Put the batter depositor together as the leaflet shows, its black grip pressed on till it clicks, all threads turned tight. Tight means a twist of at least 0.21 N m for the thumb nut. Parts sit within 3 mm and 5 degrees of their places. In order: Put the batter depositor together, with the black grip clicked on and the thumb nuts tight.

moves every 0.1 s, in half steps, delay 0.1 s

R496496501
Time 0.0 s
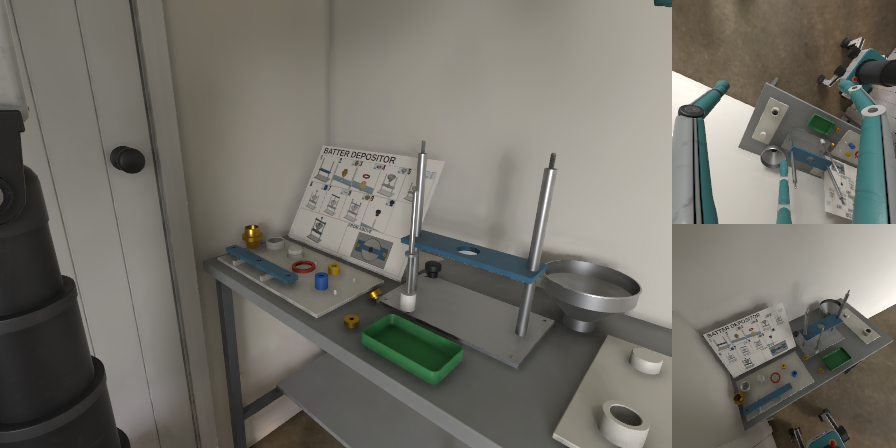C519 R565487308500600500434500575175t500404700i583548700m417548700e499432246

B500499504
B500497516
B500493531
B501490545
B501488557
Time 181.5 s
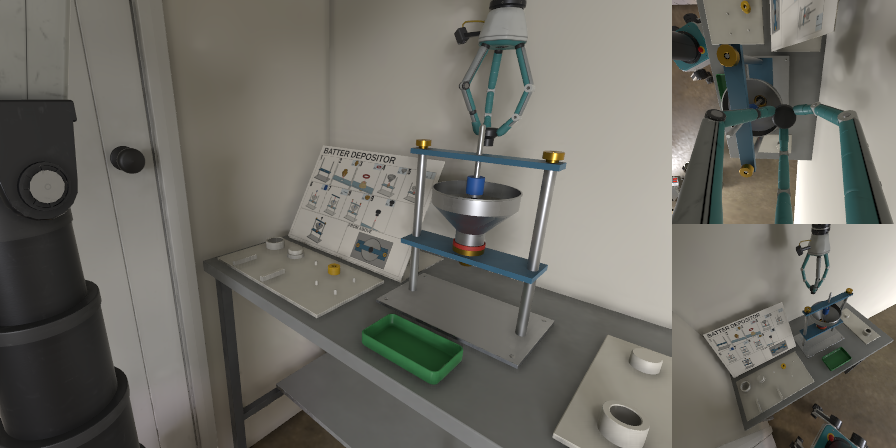C519 R573510433496600497597504526030t500479698i519511698m482510698e555425343

R476404417
R466430415498500500500
R459464422
R460496438
R468516460
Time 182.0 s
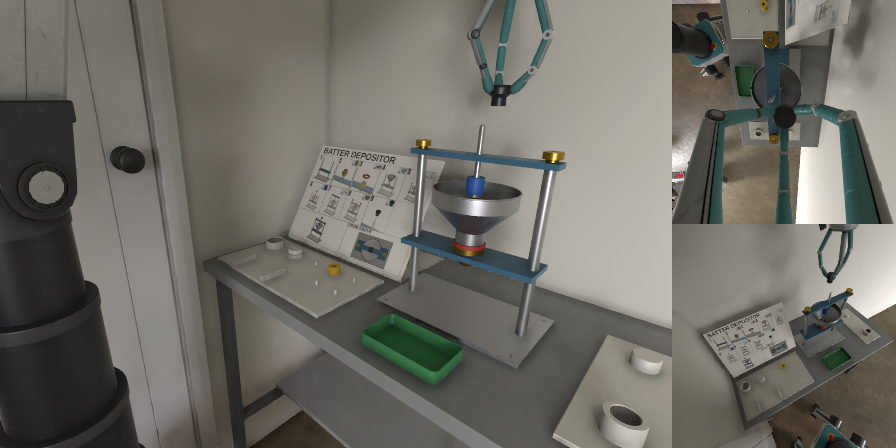C519 R568496417497600498597504526030t500479698i519511698m482511698e556427327

R479522478
R488522490
R493518495
hold
hold
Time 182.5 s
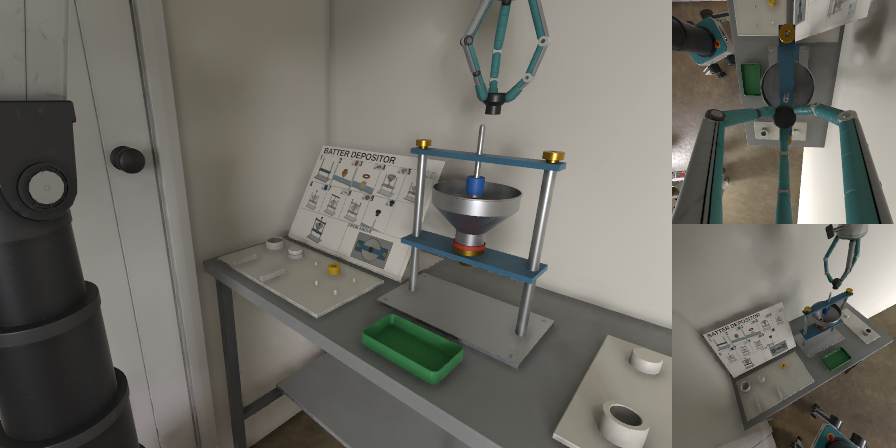C519 R565500413497600497597504526030t500479698i519511698m482511698e556430324

Ri473483488m525483489
hold
hold
R496498501
R493500505
R491502507t500516496i477485491m522487492
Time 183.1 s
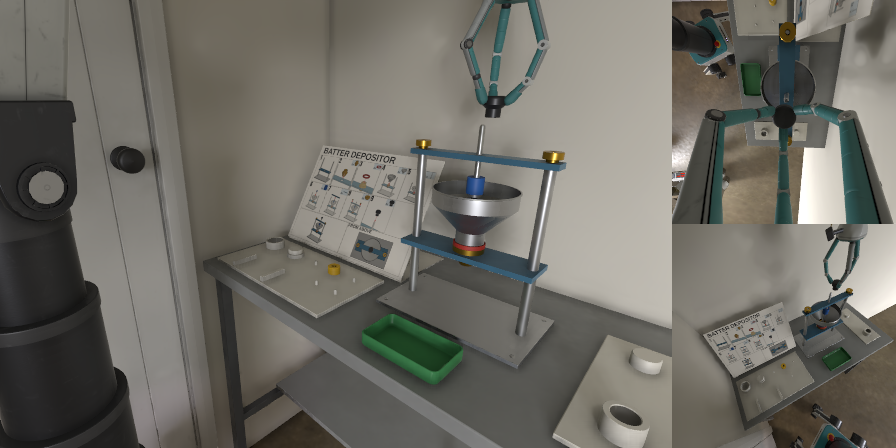C519 R565501413497600497597504526030t500479698i519511698m481510698e556430324

R488502508t500512497i482488493m518490494
R486504510
R486504510502500498500t500514496
R488504508
R489504506e499494504
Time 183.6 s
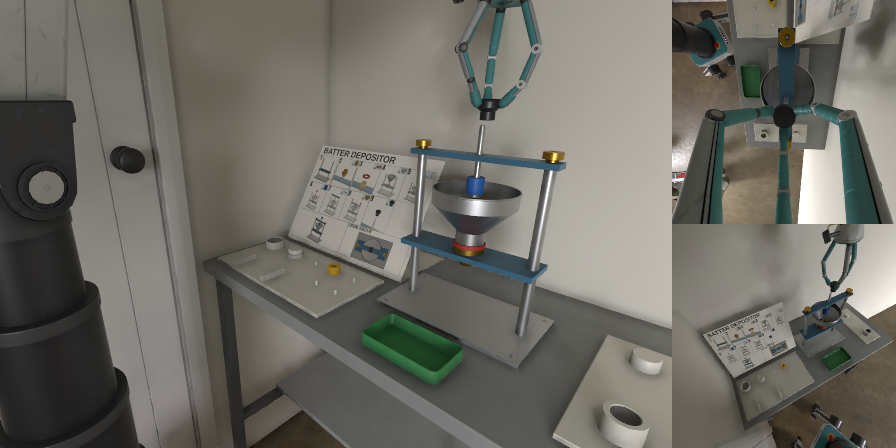C519 R563502415497600497597504526030t500478698i519510698m482510698e556429326

R491506505
R493508503
R496510501
R496514497
R496514497e502514498
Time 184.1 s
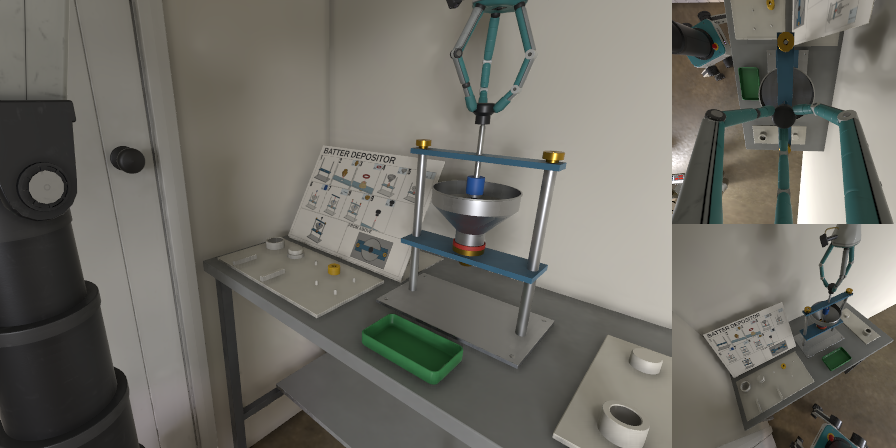C519 R562504416497600497597503526030t500478698i519510698m482510698e556429326

R496512499e504522501
R496512499
R496512499
R496512499
R496512499
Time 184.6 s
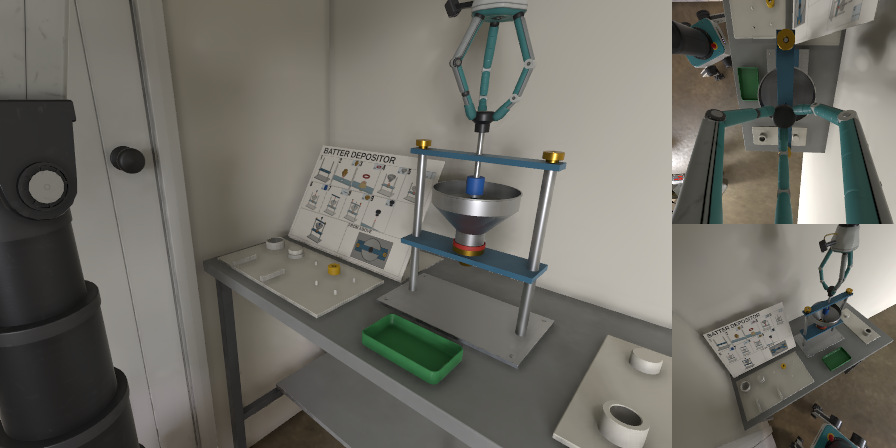C519 R562507416497600497597503526030t500478698i519510698m481510698e557431326

R496516499t500515496i478487492m520487492
R496522499t500518495i476485490m523485491
R496522499t500520494i473483489m526484489
Rt500521493i473485489m527486489
hold
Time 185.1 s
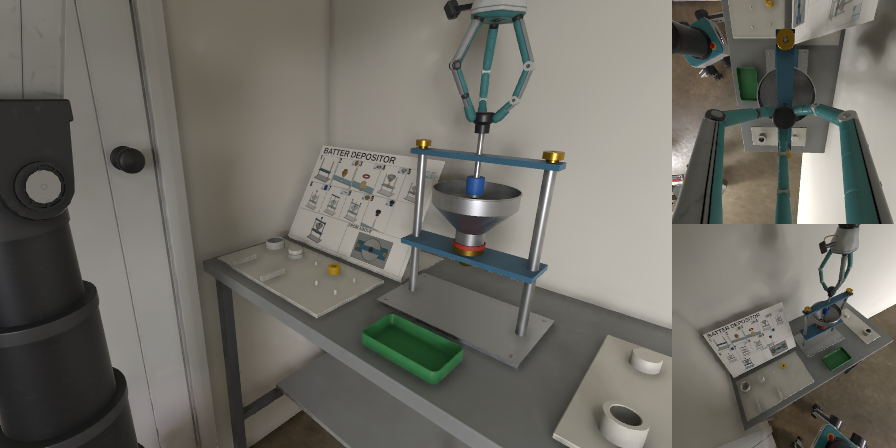C519 R562508416498600498597503526030t500479698i519511698m481509698e557432326

hold
R498512498t500510498i486491496m514492496
R498502498t500499500i500499500m500499500
R498492500t500498500i501500500m499500500
R496480497t500498500i501500500m499500500
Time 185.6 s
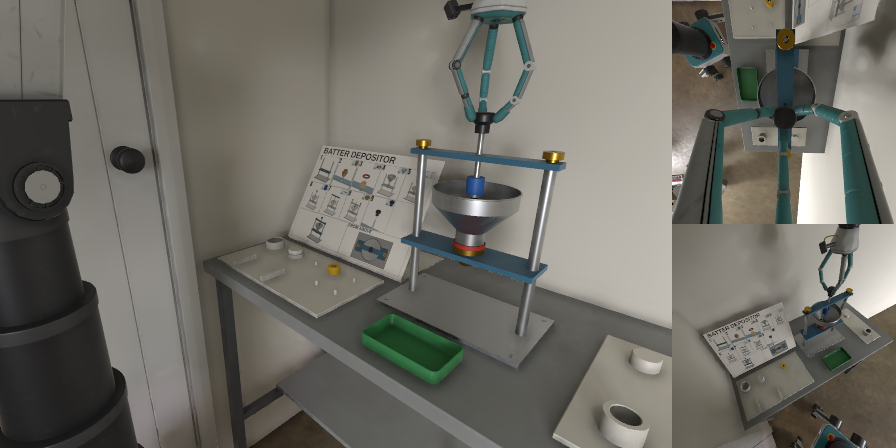C519 R562508416497600498597503526033t500478698i520512698m479511698e557432326

R493456495t500498500i501501500m499501500
R486432487t500498500i502501500m498501500
R463426467t500491501i508504501m492505501
R437432443t500486501i512507501m488507501
R418448421t500488501m490507501
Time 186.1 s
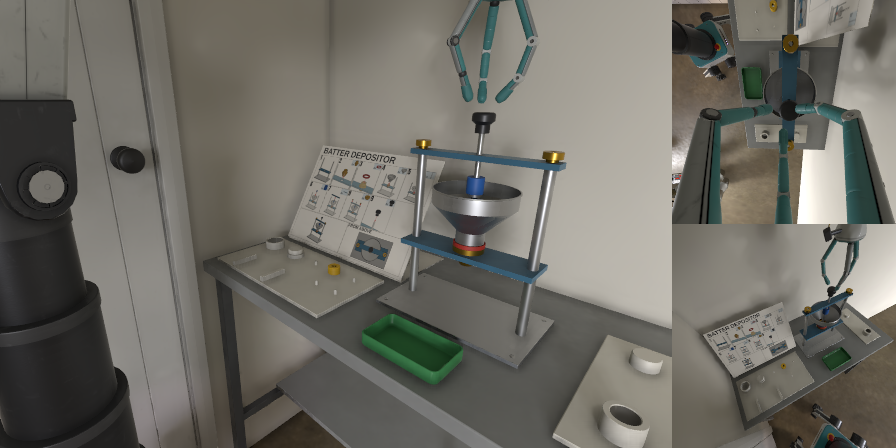C519 R558497412497600498597503526051t500468699i528516699m472515699e556431322

R410464412t500493501i506504500
R418480419
R434490436m499501500
R456494460i501500500
hold
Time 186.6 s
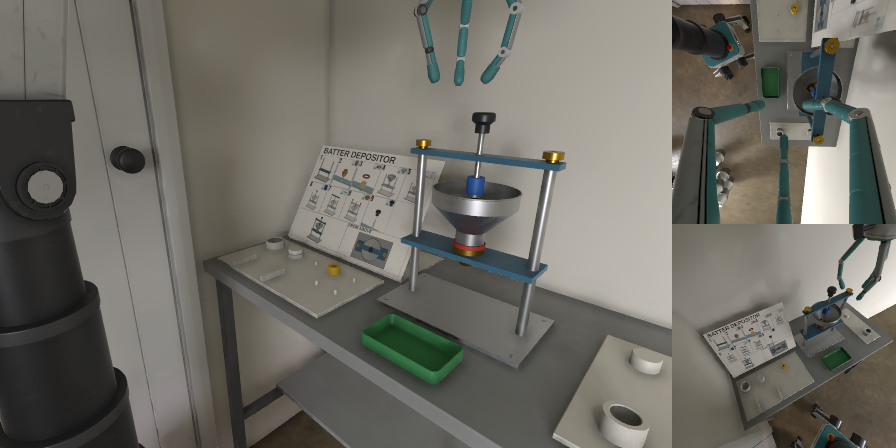C519 R544493398498600498597503526065t500461699i534520699m466519699e555438310

hold
hold
hold
hold
hold
